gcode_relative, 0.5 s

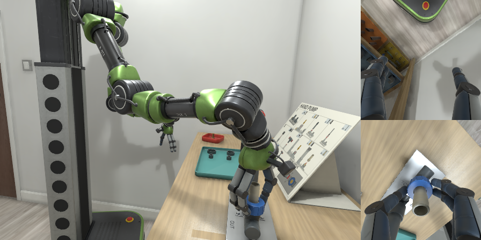R 526 -633 835, -2 -1 -100, -92 -39 2, 46, tips 0 -34 145, 12 29 146, -12 30 146. L 379 251 688, 0 0 -100, -50 87 0, 126, tips 0 75 145, 12 -74 147, -12 -74 147. Camera 306 -1046 1103, 12 98 -18, 99 -11 3

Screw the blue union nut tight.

T1 G91 G1 X0.3 Y-0.3 Z0.3 A-0.1 B-0.1 C48.2 S42.7
T1 M100 (thumb) 0.0 -0.4 1.1
T1 M100 (index) 0.0 -1.1 0.1
T1 M100 (middle) 0.0 -1.2 0.0
T2 G91 G1 X0.2 Y-0.4 Z0.0
